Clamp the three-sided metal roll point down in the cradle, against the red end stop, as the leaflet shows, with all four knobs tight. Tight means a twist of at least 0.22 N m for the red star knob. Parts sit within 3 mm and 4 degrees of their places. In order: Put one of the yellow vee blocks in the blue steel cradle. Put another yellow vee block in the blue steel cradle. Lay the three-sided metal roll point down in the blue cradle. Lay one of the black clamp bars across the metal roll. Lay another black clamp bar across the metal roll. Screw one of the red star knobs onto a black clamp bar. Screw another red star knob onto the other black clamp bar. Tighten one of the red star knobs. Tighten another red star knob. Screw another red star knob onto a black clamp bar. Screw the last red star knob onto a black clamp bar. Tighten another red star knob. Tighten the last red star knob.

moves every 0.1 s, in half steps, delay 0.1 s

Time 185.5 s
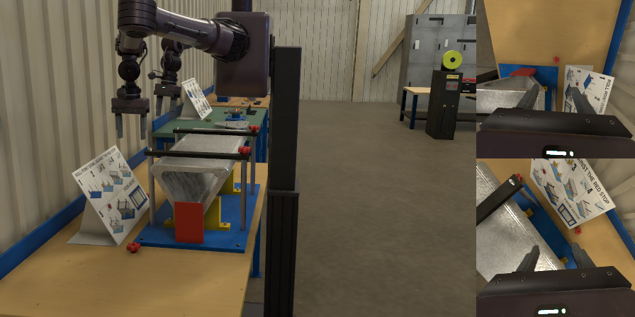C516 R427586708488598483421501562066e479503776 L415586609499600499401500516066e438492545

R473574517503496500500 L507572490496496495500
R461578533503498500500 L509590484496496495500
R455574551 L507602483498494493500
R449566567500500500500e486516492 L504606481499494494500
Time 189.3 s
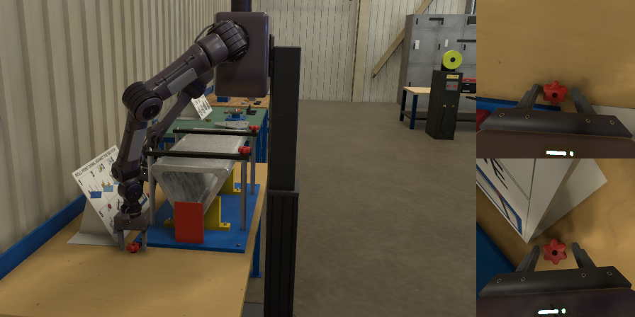C516 R399683730487598484421500562066e456555734 L413683605500600501400500507066e434549571

L502498501500500500460
R504498498497500500460 L500498500500500500460
R504498498499500502460 L501498498500500500490
R504498498500500500490 L501498498500500500490
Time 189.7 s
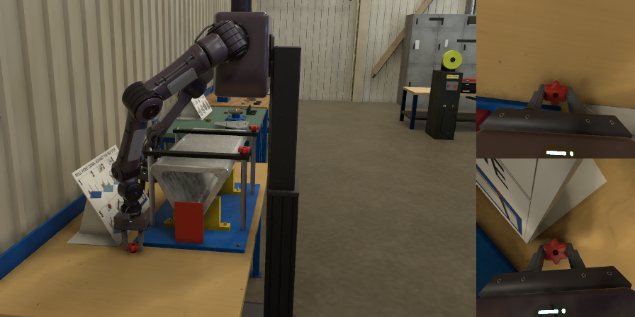C516 R399683730487598484422500562042e456555735 L413683605500600500400500507042e434549572

R504496498500500500490 L501496498500500500490
R503482500500500500490 L503484500
R502466501 L503468500
R503448500 L503450500
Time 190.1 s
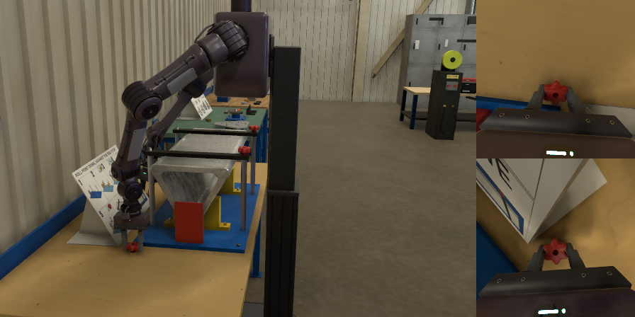C516 R399682730487598484422500562042e456554737 L413682605500600500400500507042e434548571

R504438498 L503440500
R503444500e496456536 L503448500
R503460500 L503462500
R501478498 L501480498
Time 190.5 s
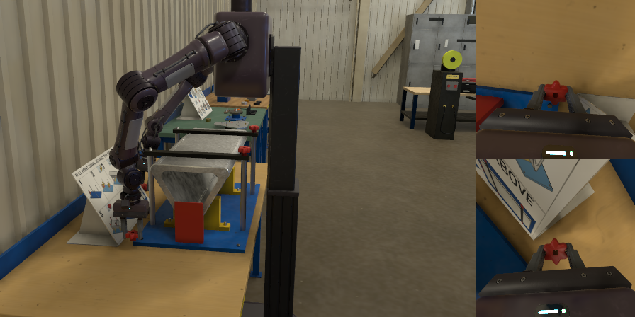C516 R399671730487598484422500562042e456543749 L413671605500600500400500507042e432540564

L500492500
hold
hold
hold
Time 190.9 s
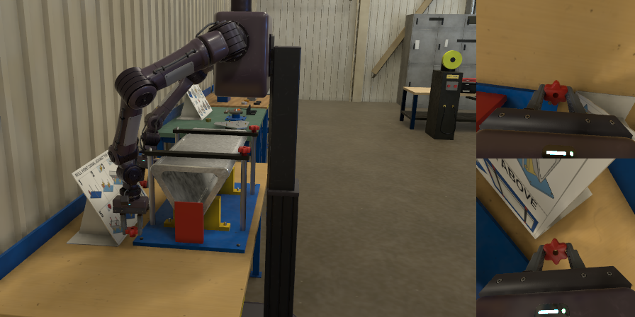C516 R399668730487598484422500562042e456541750 L413668605500600500400500507042e432539563

R503490500502496501500 L496496495
R504480501503488502500 L490492490
R503460502506472502500 L477486483500496500500
R502442504509456504500 L470478480499490502500
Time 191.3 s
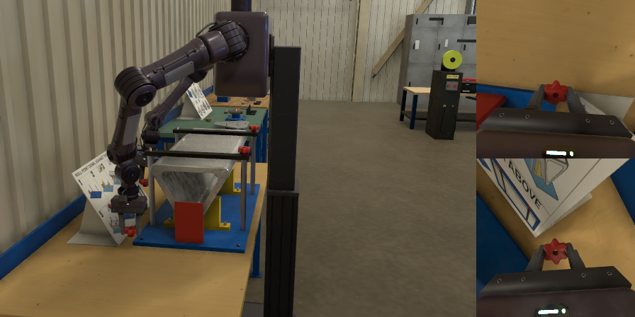C516 R400665730487598484417498556042e456540752 L411667604501600500400501507042e432538563

R498422506515436506500 L469462482499476502500
R501410508518420506500 L474446491500460500500
R499406512518412506500e501438523 L486426505500444500500
R499412514516408505500e506446519 L500412517500432500500
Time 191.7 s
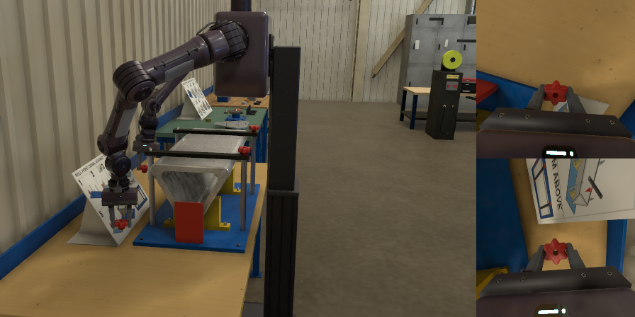C516 R399648732489599490401490507042e455526757 L405658601500600500402500483042e432534558

R497422518518408503500e500456510 L509404529500430500500
R495434521519408501500e494462501 L513402539498432499500
R495450516518406499500e488474493 L514408545498436499500
R501462513518406496500e489482492 L516414546498438499500
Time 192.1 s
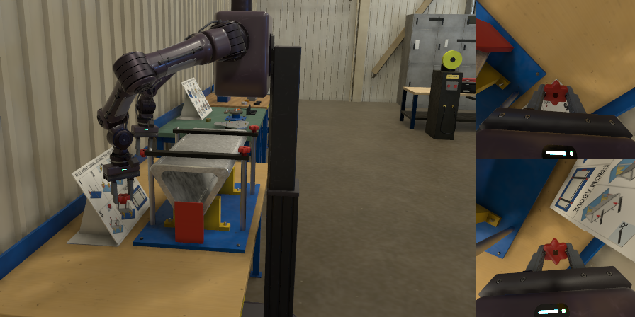C516 R398632736492600497421492439042e456515761 L406636609500600500423500436042e434527552

R519464509519406491500e495486496 L519420549498440499500
R534458508519408491500e509488509 L520426554500442500500
R552450513517408490500e522482521 L520432557500442500500e474480533
R564440517514406488500e534476528 L522436561500442500500e464462546
